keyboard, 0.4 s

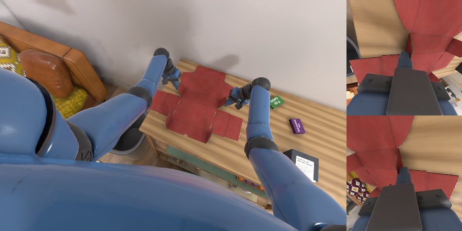R 298 770 471, -39 91 16, 84 42 -34, 0. L 27 769 583, 38 91 -16, 84 -41 -34, 0. Base. Camera 825, 0 89 46, 100 0 0

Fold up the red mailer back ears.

R> a40 f5 w16 k2 l5 L> d40 f4 s16 i2 j5
